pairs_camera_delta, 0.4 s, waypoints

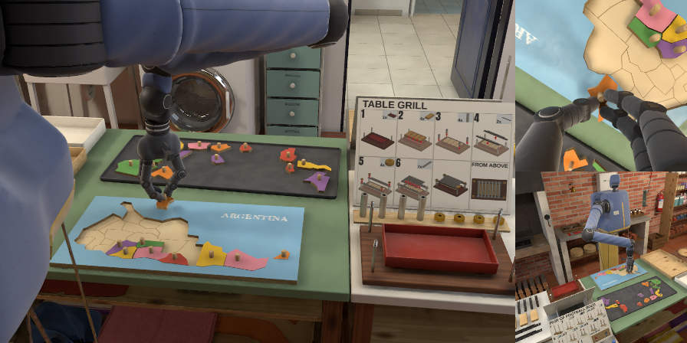R -255 52 1490, -2 87 49, -90 20 -40, 2, tips 0 -14 176, 15 13 178, -15 9 177. Base. Camera 1670, -2 -86 -50

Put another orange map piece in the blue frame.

position x=-46 y=+31 z=-50 rotation rx=+0.3 ry=+29.4 rz=+17.0 grip=-2 thumb thumb_x=+0 thumb_y=+3 thumb_z=-1 index index_x=+0 index_y=-4 index_z=-1 middle middle_x=+0 middle_y=+1 middle_z=+0 | base forward=+0 left=+0 turn_left=+0.0
